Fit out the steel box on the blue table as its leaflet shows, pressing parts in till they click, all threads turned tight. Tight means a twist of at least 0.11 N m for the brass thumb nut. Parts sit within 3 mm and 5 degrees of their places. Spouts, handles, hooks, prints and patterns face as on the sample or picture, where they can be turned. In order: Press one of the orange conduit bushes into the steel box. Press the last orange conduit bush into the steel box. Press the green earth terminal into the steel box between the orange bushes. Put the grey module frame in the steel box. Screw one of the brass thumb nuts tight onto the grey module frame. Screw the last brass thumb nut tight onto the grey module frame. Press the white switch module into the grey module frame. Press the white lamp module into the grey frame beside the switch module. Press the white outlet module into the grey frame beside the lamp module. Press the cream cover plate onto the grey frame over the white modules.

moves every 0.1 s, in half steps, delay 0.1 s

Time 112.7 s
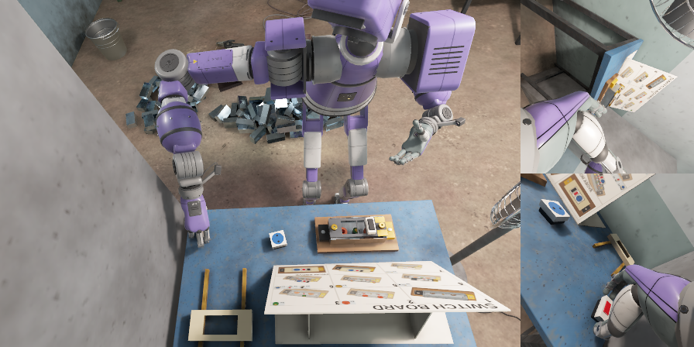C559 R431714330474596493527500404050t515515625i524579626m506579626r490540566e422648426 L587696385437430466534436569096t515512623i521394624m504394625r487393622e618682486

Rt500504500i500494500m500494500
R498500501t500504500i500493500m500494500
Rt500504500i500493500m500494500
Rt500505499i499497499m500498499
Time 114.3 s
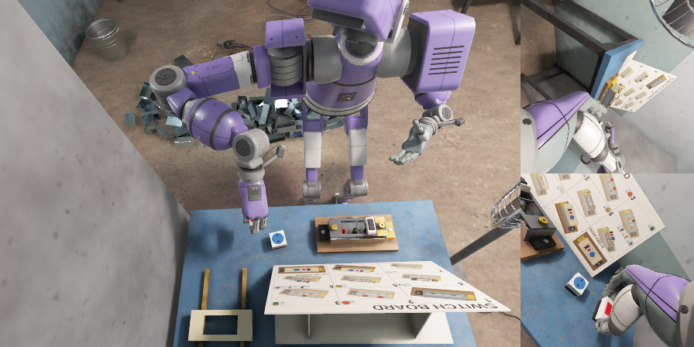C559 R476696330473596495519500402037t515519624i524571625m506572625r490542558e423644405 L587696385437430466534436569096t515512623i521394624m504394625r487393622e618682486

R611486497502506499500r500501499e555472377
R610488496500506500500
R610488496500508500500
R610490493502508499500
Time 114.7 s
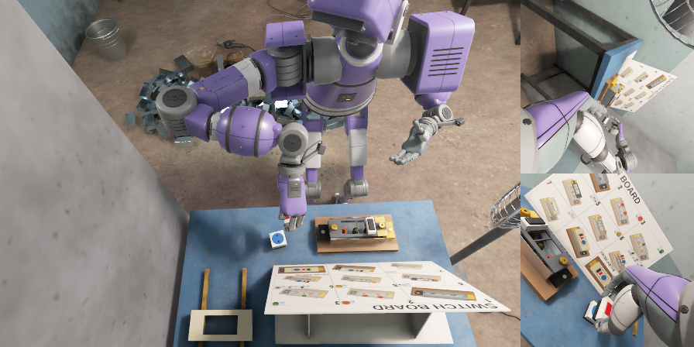C559 R500693330472596496514500401037t515519624i524571625m506572625r490543556e434638379 L587696385437430466534436569096t515512623i521394624m504394625r487393622e618682486

R610492493502508499500e604482400
R611492491500508500500e613484411
R611494489500508500500e622488424
R609498486500508500500e617494439
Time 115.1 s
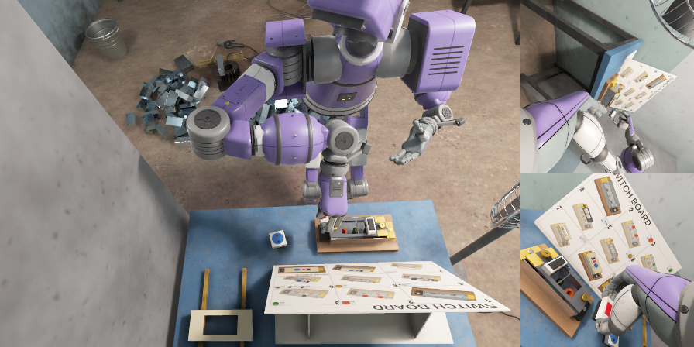C559 R524691328472596498508501400037t515519624i524571625m506572625r490543556e456634356 L587696385437430466534436569096t515512623i521394624m504394625r487393622e618682486

R608498484499510498500
R588504485499508498500
R561508488500506500500e569494483
R530504492e539490493
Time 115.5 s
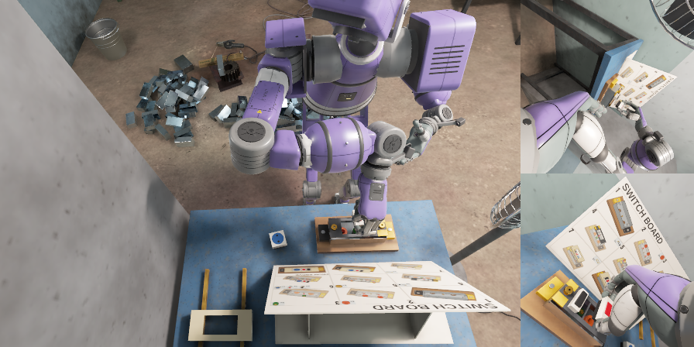C559 R544692325472596500501501400037t515519624i524571625m506572625r490543556e480634346 L587696385437430466534436569096t515512623i521394624m504394625r487393622e618682486

R509500498e510492499
R500500500499500498500
hold
hold
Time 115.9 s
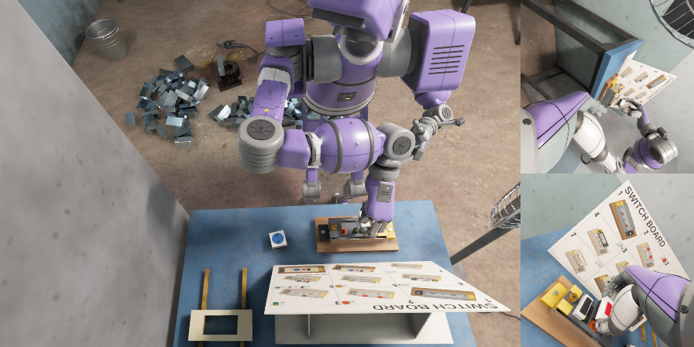C559 R546692324473596500500500400037t515519624i524571625m506572625r490543556e485632345 L587696385437430466534436569096t515512623i521394624m504394625r487393622e618682486

hold
Rt503527493
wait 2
R500514500
R503526500498502501500
R503530500
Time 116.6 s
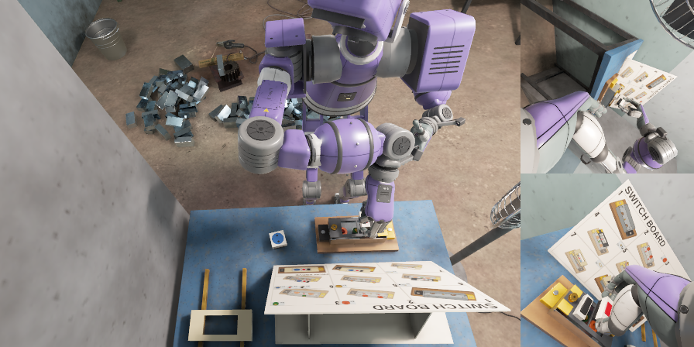C559 R546693324473596500500500400037t515519625i524571625m506572625r490543556e485633345 L587696385437430466534436569096t515512623i521394624m504394625r487393622e618682486

R503526500498500501500
R501522502
R500518500
R500516500
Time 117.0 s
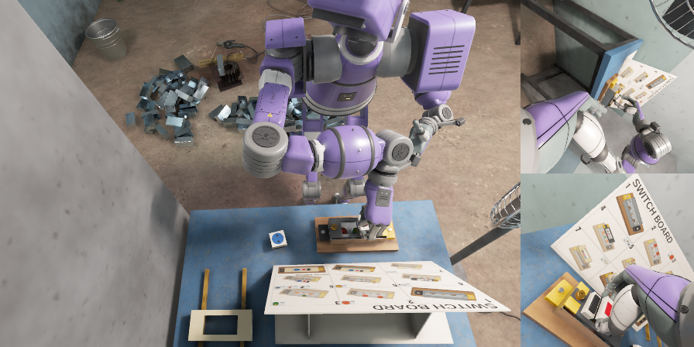C559 R547699324472596499499499400037t515519625i524571625m506572625r490543556e487637344 L587696385437430466534436569096t515512623i521394624m504394625r487393622e618682486

R500516500
R501514502500500500500
hold
hold
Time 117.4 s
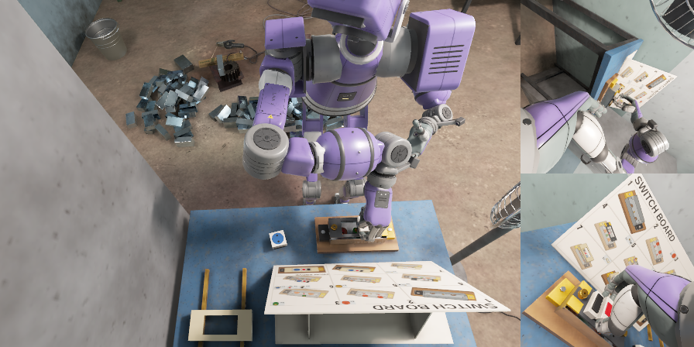C559 R547701324472596498499498400037t515519625i524571625m506571625r490543556e487638344 L587696385437430466534436569096t515512623i521394624m504394625r487393622e618682486

hold
Rt504533490i498484496m500486495
R498512501t505543484i497479494m500481493
R498518501t506544482i497478493m500480492
R500522500
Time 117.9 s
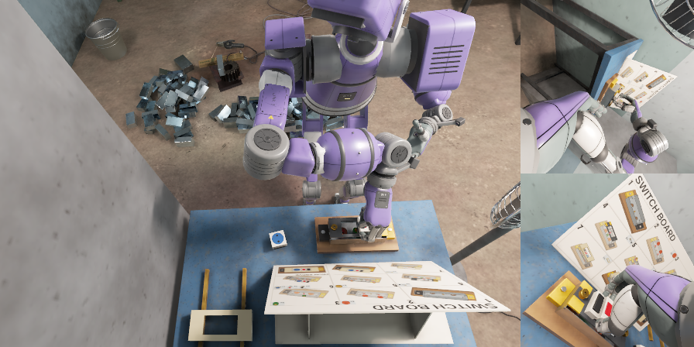C559 R547701324472596498499498400037t515520624i523571625m506571625r490543556e487638344 L587696385437430466534436569096t515512623i521394624m504394625r487393622e618682486

R500524500
R500526500t505543482i498477493
R498526501
R498528501
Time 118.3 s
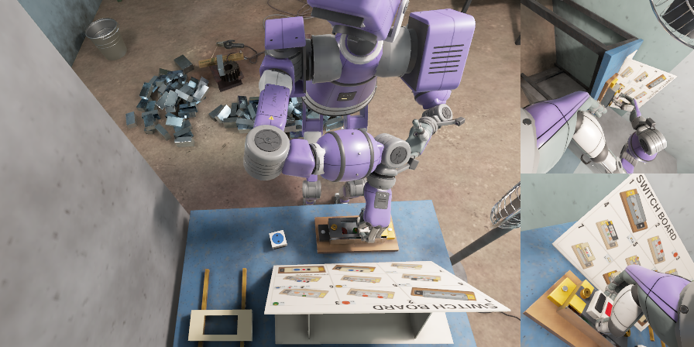C559 R547702324472596498499497400036t515519624i522570625m506571625r490543556e487639344 L587696385437430466534436569096t515512623i521394624m504394625r487393622e618682486

R498530501
R498532501
hold
hold
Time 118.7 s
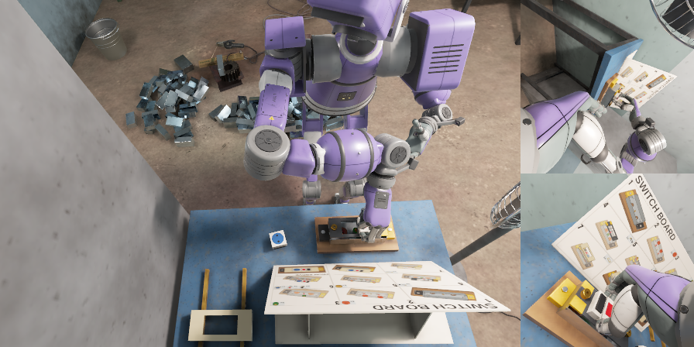C559 R547702324473596497498496400036t514519624i522570624m506570624r490543556e487640344 L587696385437430466534436569096t515512623i521394624m504394625r487393622e618682486

R500500497t502524495i500489498m500490497
R502500499t500501500i500500501m500499500
R502502499t499499500i499500500m500501500
R501498502t500499500i499502500m500502500
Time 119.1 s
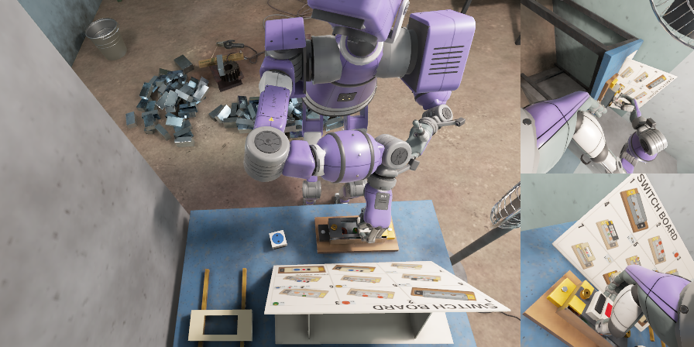C559 R547702324472596499499498400039t514517624i522571625m506571625r490543556e487639344 L587696385437430466534436569096t515512623i521394624m504394625r487393622e618682486

R501490502t500499499i500502499m500502499
R500482500t500498499i500502499m500502499
R500478500t500497500i501505500m500504500r500499504
R500480500t501499501r500498506
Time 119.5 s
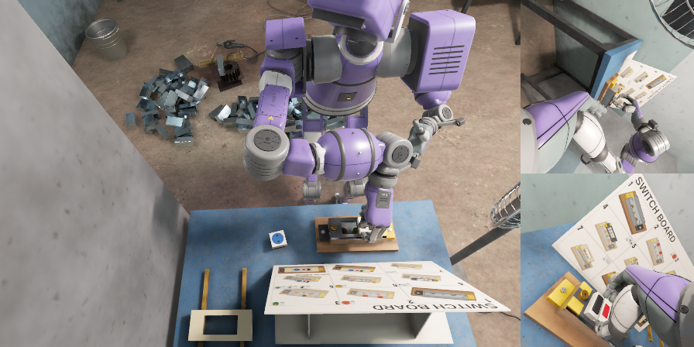C559 R547700324472596499499499400044t514515623i522573624m506574624r490543556e487639344 L587696385437430466534436569096t515512623i521394624m504394625r487393622e618682486

Rt501501501i501502501r500497507
R500496500r500499505
Rt501502500i501500500r500499504
hold
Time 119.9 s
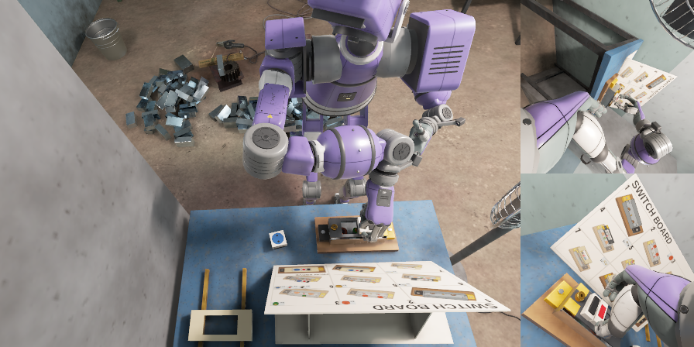C559 R547698324472596499499499400047t515515624i523577625m506577625r490540564e487637344 L587696385437430466534436569096t515512623i521394624m504394625r487393622e618682486

Rt500503500i501498500m500498501
Rt500509500i500492500m500492500
Rt500502500i500498500m500498500
Rt501512498i499495499m500495498r500500499
Rt500501500i500498500m500498500r500500501
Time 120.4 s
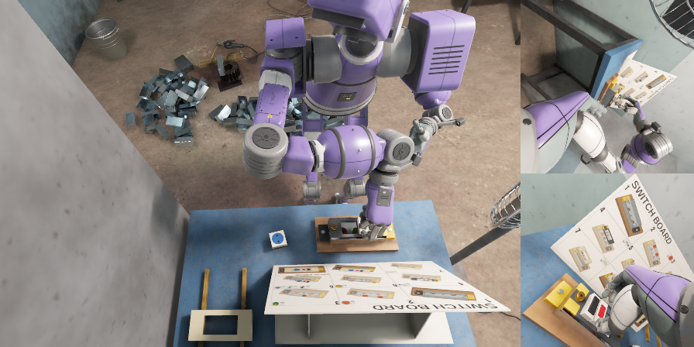C559 R547698324472596499499499400036t515521624i524572625m506572625r490540566e487637344 L587696385437430466534436569096t515512623i521394624m504394625r487393622e618682486

Rt500503500i500496500m500496500
Rt499501501m500497501r500500501
Rt500503500i500496500m500496500
Rt501512497i500495499m500495498r500500499
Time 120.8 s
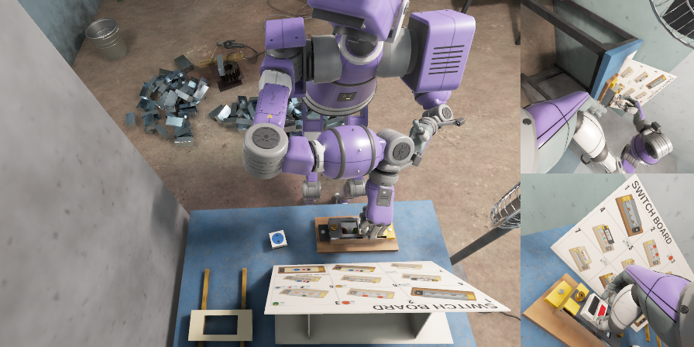C559 R547698324472596499499499400029t515525624i523569625m506569625r490540566e487637344 L587696385437430466534436569096t515512623i521394624m504394625r487393622e618682486

Rt503528490i499486496m499487495r500500497
R500506500t500501500i500501500m500500501r500501500
R500512500t500507498i499496499m500496499r500501499
R500516500t498484505i501508503m501507503r500500502
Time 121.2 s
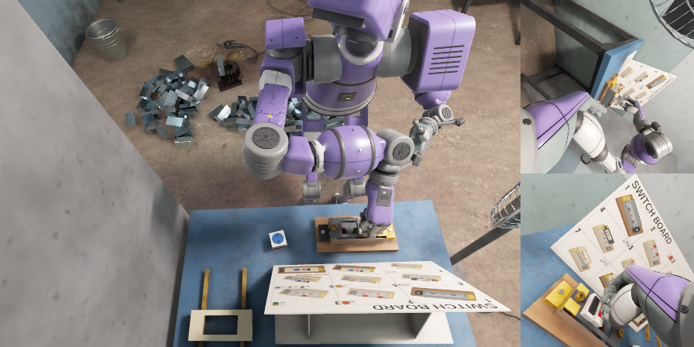C559 R547698324472596499499498400000t517544619i523559623m506559622r490540565e487637344 L587696385437430466534436569096t515512623i521394624m504394625r487393622e618682486

R500520500i502509504
R498526501t499489503i502512504
R497530503t499490503i503514505
R497534503t499490502i503516505
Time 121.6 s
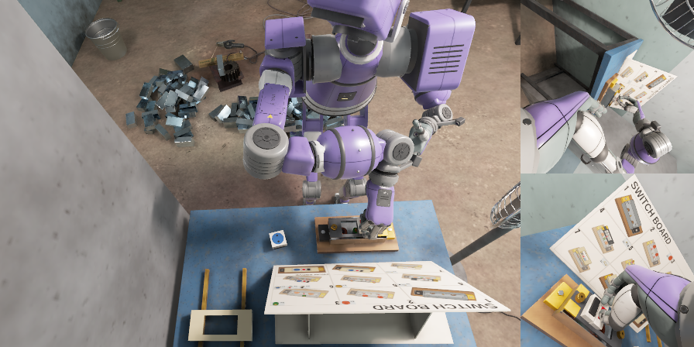C559 R548698324472596497499497400012t515534623i522557622m507566625r490540566e487638344 L587696385437430466534436569096t515512623i521394624m504394625r487393622e618682486

Rt500488502i504518505
R498536504t500487502i504520505
Rt500487503i505523506
Rt500488503i505524506
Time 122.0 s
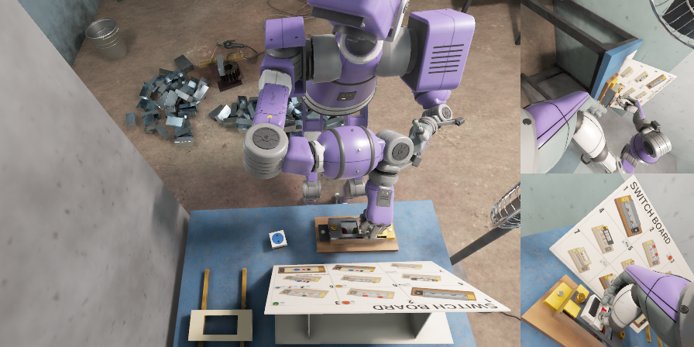C559 R548698324473596497499496400015t515531623i522557622m507566625r490540566e487638344 L587696385437430466534436569096t515512623i521394624m504394625r487393622e618682486

Rt500501500i506526505
Rt500506499i507528505
Rt500507499i507529505
Ri507530505
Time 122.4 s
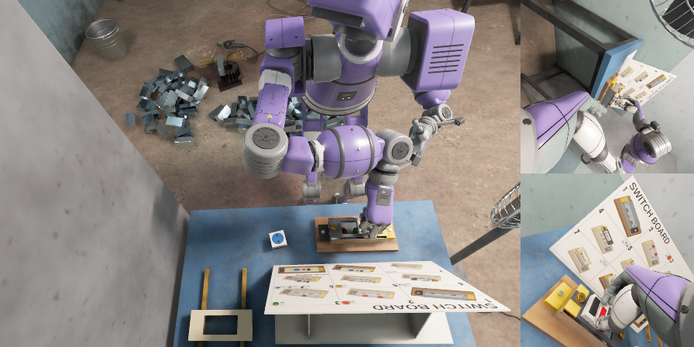C559 R548698324473596496499496400024t515523625i522558622m507566625r490540566e487638344 L587696385437430466534436569096t515512623i521394624m504394625r487393622e618682486

Ri508530505
Ri508531505
R500534500i508532504
Ri508533504
Ri508533504
Ri508534504
hold
Ri509535503
hold
Ri509536503
R500532497t500503500i505520505m500498500
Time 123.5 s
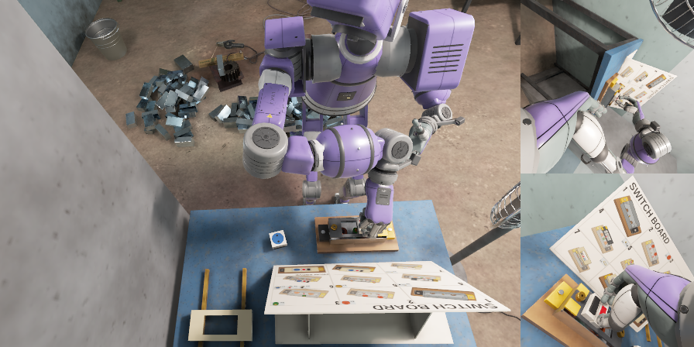C559 R547698324473596496499496400021t515527625i523560623m507566625r490540566e487638344 L587696386437430466534436569096t515512623i521394624m504394625r487393622e618682486

R500516497t500506498i501510503r500500499
R502500499t501515496i500502502m499494498r500500497
R502494499t502523492i499496499m499490496e503488500
R500492500i499494498r500500497e504478502
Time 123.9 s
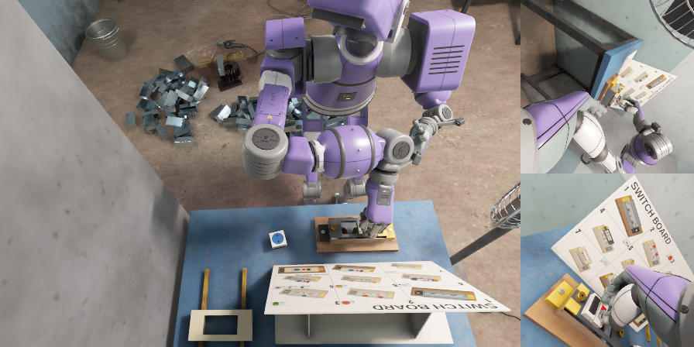C559 R548697324472596498499498400011t515537622i523563624m506562624r490540565e487638344 L587696385437430466534436569096t515512623i521394624m504394625r487393622e618682486

R496494501502506496500t499489503i501502501m500504502r500500502e497482503
R493498501499510490500e488484505
R489502502498516483500
R489500502499520477500
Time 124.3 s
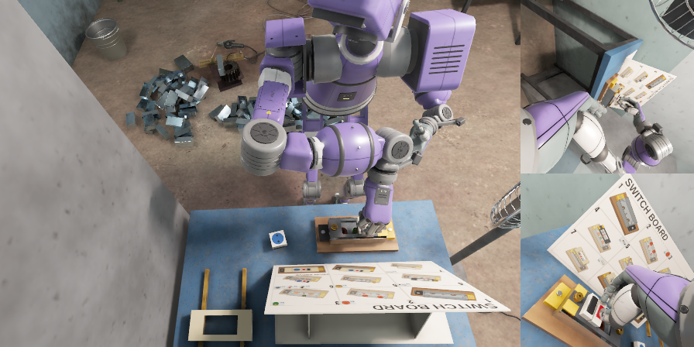C559 R547696325477597499494498400014t515534623i524563625m506563625r490540566e486634344 L587696385437430466534436569096t515512623i521394624m504394625r487393622e618681486

R487506503500520479500
R489500502500516482500
R493500501500510487500
R497502500500506494500
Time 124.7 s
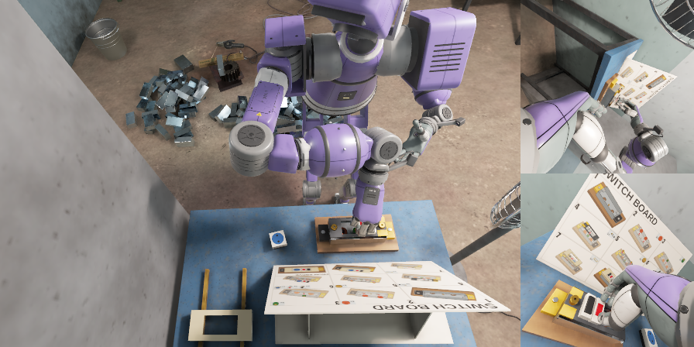C559 R545697325492600502481500402019t515530624i524563625m506564625r490540566e479637346 L587696385437430466534436569096t515512623i521394624m504394625r487393622e618681486

hold
R500500500
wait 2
R500502500
R500506500
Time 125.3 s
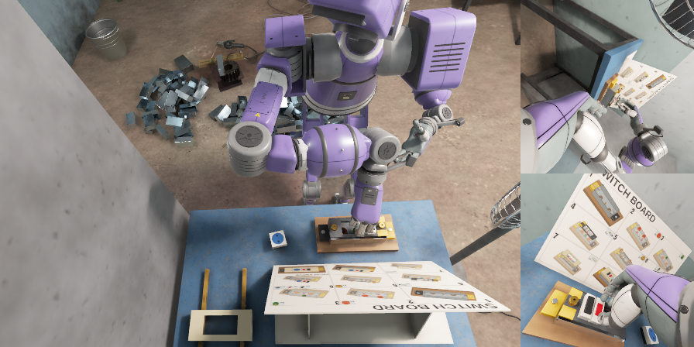C559 R545697325493600502479500402019t515530624i524563625m506564625r490540566e478637346 L587696385437430466534436569096t515512623i521394624m504394625r487393622e618681486

R500512500
R500514500
R500516500500500500500
R500520503
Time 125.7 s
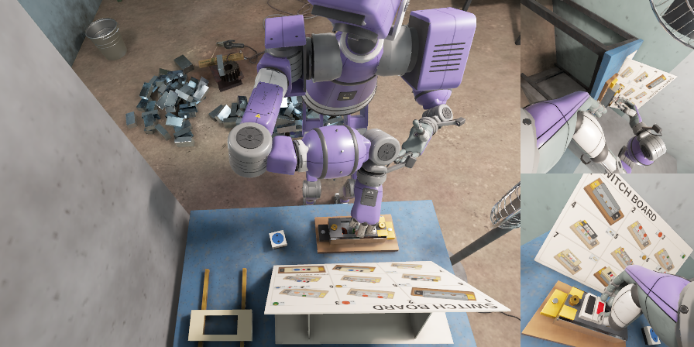C559 R545698325493600501479500402019t515530624i524565625m506564625r490540566e479638346 L587696385437430466534436569096t515512623i521394624m504394625r487393622e618681486

R498524501
R497526503
R500530503
R500532503t501500501
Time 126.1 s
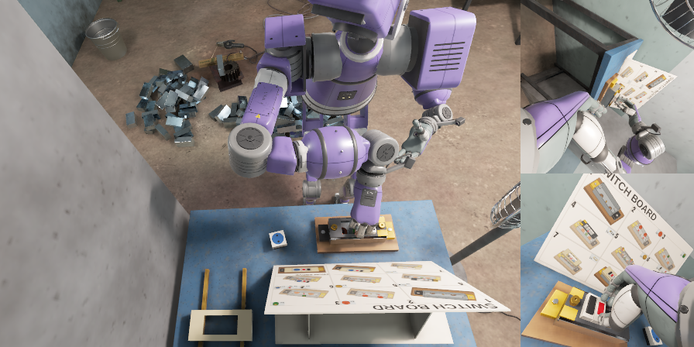C559 R545699325494600500479499402020t514529624i524564625m506564625r490540566e478639346 L587696385437430466534436569096t515512623i521394624m504394625r487393622e618681485

R498534504t502501501m500499500
Rt502507499i500498500m500496499r500500499
Rt503513497i499494499m500493498r500500497
Rt503515496
Rt503512497m500497499r500500497
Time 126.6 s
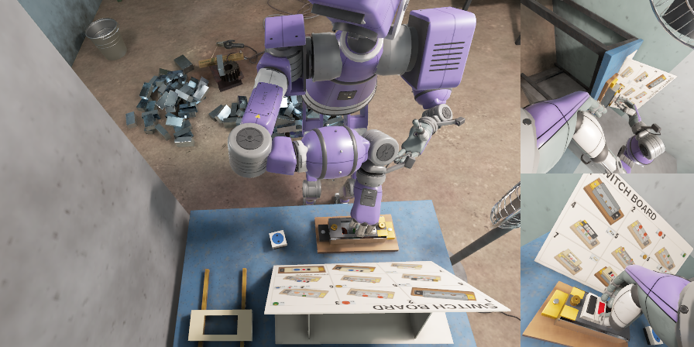C559 R545699325494600500479499402016t513531624i523564625m506559624r490540564e478639346 L587696385437430466534436569096t515512623i521394624m504394625r487393622e618681485

Rt502505499i500495499m500501500r500500497
Rt501501500i501497500
Rt501500500i501498500m500502501r500500497
Rt501498501i500499500m500502501r500501498
R500502497501500502500t500498501m500502501
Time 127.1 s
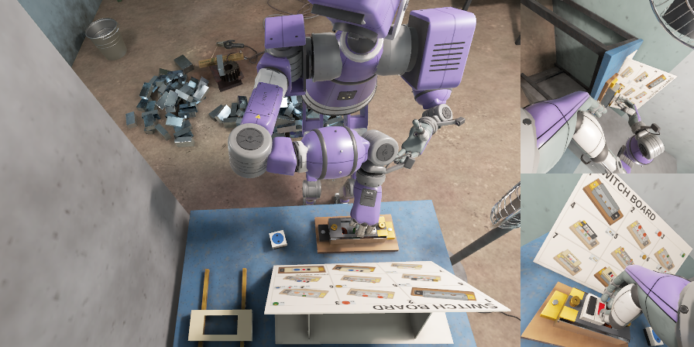C559 R545699325494600499478498402010t515536623i523563624m506559624r490540560e478639346 L587696385437430466534436569096t515512623i521394624m504394625r487393622e618681485

R500500497504498502500t500493502i500504501m500506501r500501501
R500498500504498502500t500484501i501512501m500514501r500499505
R498484504t500479501i501518501m500519501r500499506
R497468503500502500500t500481500m500516500r500499505
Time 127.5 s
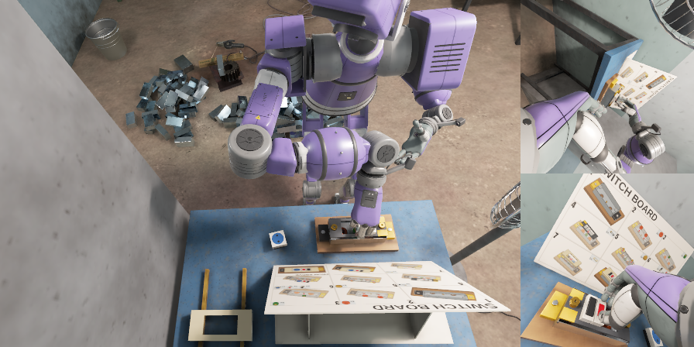C559 R545699324494600501479500402021t515531624i523567625m506566625r490541561e478639346 L587696385437430466534436569096t515512623i521394624m504394625r487393622e618681486

R482462500492510497500t500490500
R463466500482520492500e468480512
R446480502475530487500e463474516
R435492501470536484500e466466519
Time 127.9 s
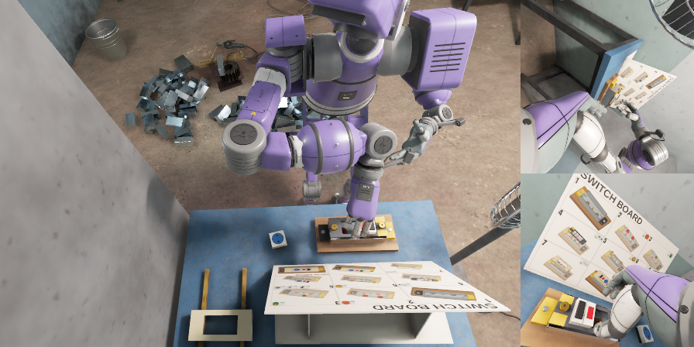C559 R541692324497600495472494404053t515513624i524581626m506581625r490540566e475636347 L587696385437430466534436569096t515512623i521394624m504394625r487393622e618681485

R429500500471540485500e463478518
R426502500476542484500e463496518
R419508498483546486500e456510519
R415510496490548488500
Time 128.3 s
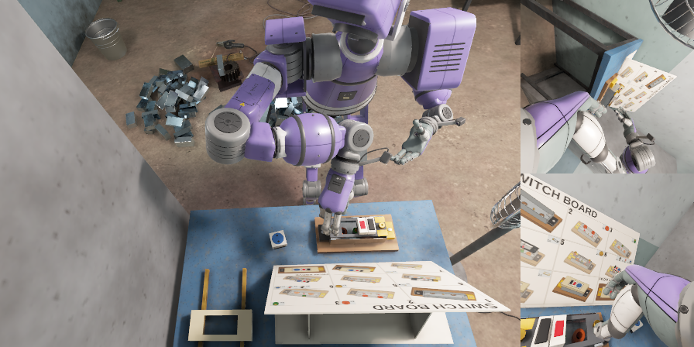C559 R526691324504596474444481419054t515513624i524581626m506582625r490540566e466631351 L587696385437430466534436569096t515512623i521394624m504394625r487393622e618681486

R415510496501548492500e457504524
R415514494510548494500e461490525
R417514492519548494500e464490526
R423518493527544495500e470492523
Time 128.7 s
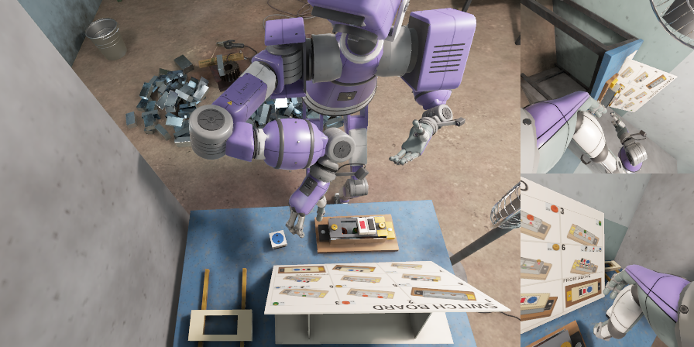C559 R508693323501596472418485445054t515513624i524581626m506582625r490540566e456633357 L587696385437430466534436569096t515512623i521394624m504394625r487393622e618681486

R430528492530542495500e479494515
R437532491530538495500e485500510
R452540494524526498500
R469540498516516500500
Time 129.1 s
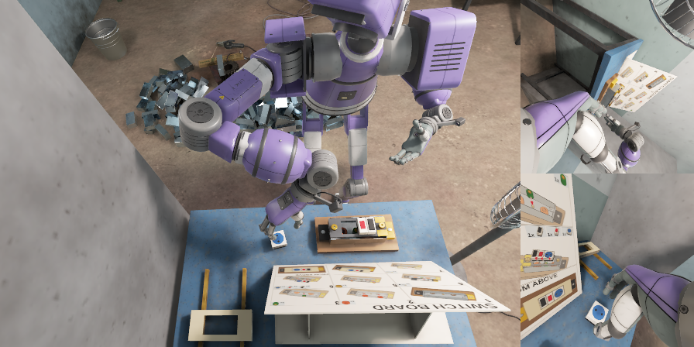C559 R492699322500600492404498471054t515513624i524581626m506582625r490540566e451632361 L587696385437430466534436569096t515512623i521394624m504394625r487393622e618681485

R486526499507508499500
hold
hold
hold
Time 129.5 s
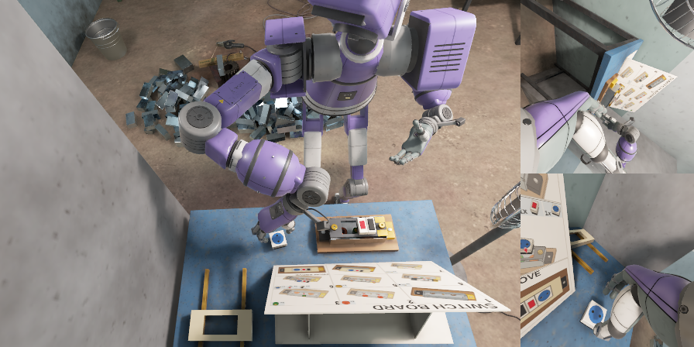C559 R488704322500600500402500479054t515513624i524581626m506582625r490540566e450635361 L587696385437430466534436569096t515512623i521394624m504394625r487393622e618681486

hold
R502516499
R502532499
R502538499
R503536500
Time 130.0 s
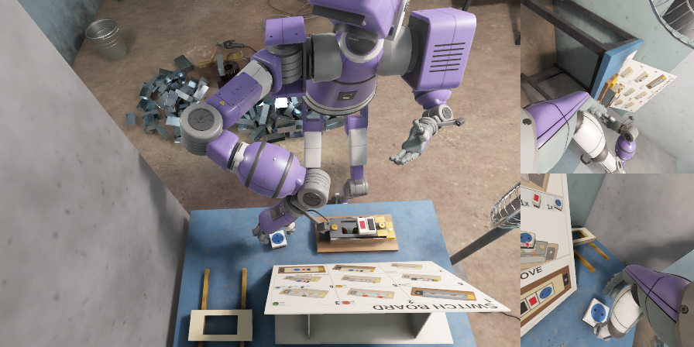C559 R488707321500600500402500479054t515513624i524581626m506582625r490540566e451636360 L587696385437430466534436569096t515512623i521394624m504394625r487393622e618681486

R500530500
R500520500
R500510500
hold
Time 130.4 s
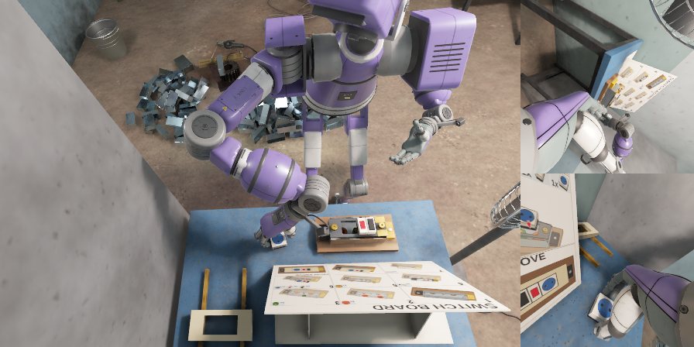C559 R488714321500600500402500479054t515513624i524581626m506582625r490540566e451640359 L587696385437430466534436569096t515512623i521394624m504394625r487393622e618681486

hold
hold
R498500501t500506500i500495500m500495500
hold
R497500500i500495500m500495500
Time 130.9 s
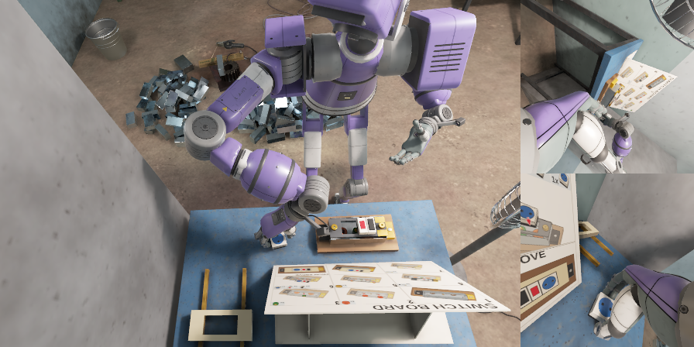C559 R488714322500600500402500479049t515515624i524578626m506579625r490540566e451640359 L587696385437430466534436569096t515512623i521394624m504394625r487393622e618681486

Rt500504500i500494500m500495500e502492499
R500500500t500504500i500494500m500495500
Ri500497500m500495500
Rt500501500m501500500
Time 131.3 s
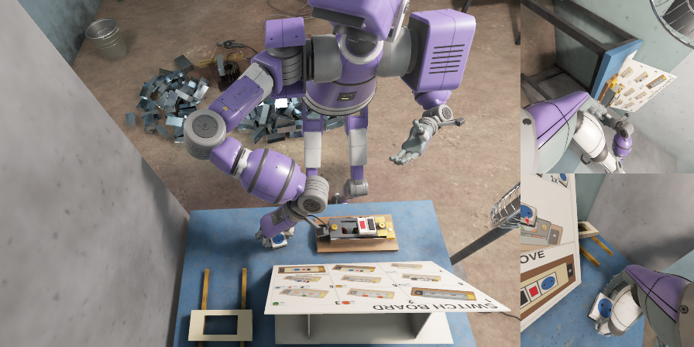C559 R488714322500600500402500479040t515518625i524573626m506574625r490540566e452639359 L587696385437430466534436569096t515512623i521394624m504394625r487393622e618682486

R500496500t501511498i499494498m500496498r500500499
R507470502497494503500t502521495i498489497m500492497r500500497
R518442503491486502500t502527493i498486497m499488496
R538430504484470503500r500500497
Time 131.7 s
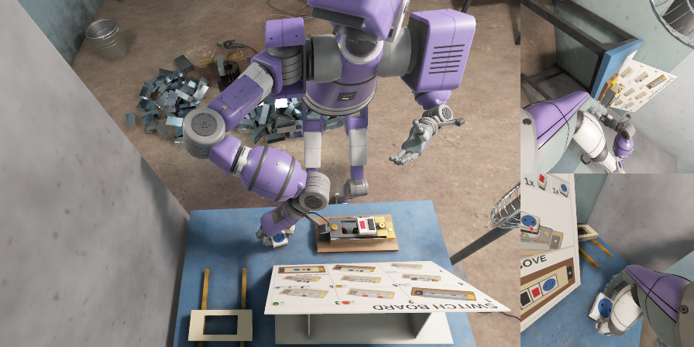C559 R489710322499600498403499476038t515520624i524572625m506573625r490540564e451638359 L587696385437430466534436569096t515512623i521394624m504394625r487393622e618681486

R555434508477458504500i499485497m500488497r500500497
R566448509475450505500e516466494
R567462508477448504500t503526493r500501497e519474492
R569472507483446504500e516478491
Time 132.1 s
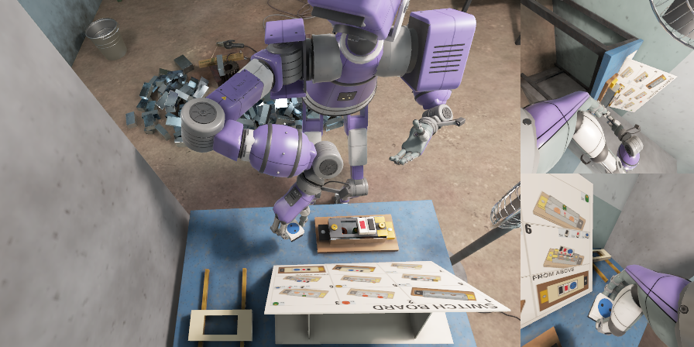C559 R501697323500598482416490447037t514520624i524572626m507572625r490540561e453631360 L587696385437430466534436569096t515512623i521394624m504394625r487393622e618681486

R569478507490444506500r500501497e523480490
R571482505497444508500e521482490
R572484504502444509500e522480492
R571488503509446508500m499488496r500501498e519478494
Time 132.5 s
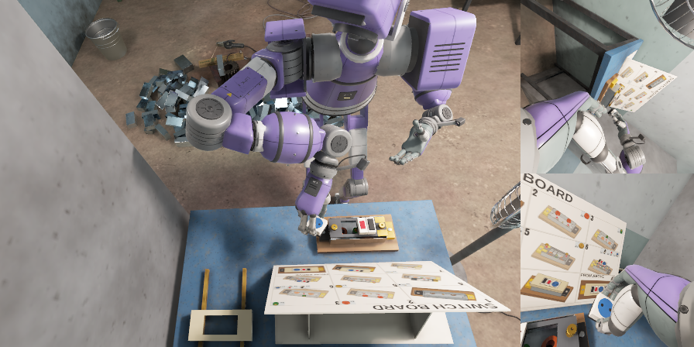C559 R517692324504597476445482418037t514520624i525572626m507573625r490541557e457626357 L587696385437430466534436569096t515512623i521394624m504394625r487393622e618681485

R568494502516446510500e517480496
R565496502522448510500e517482496
R564498501525450510500e523484493
R550502500519462507500
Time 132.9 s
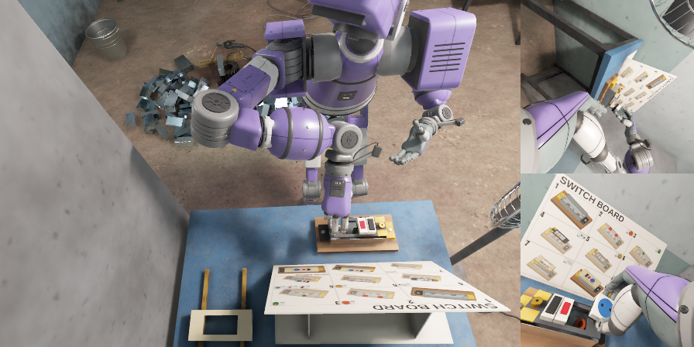C559 R531691325503600490482491402037t514520624i525572626m506572625r490542556e462622356 L587696385437430466534436569096t515512623i521394624m504394625r487393622e618681485

R537504500515472505500
R518506500510484502500
R506502500503494500500
hold
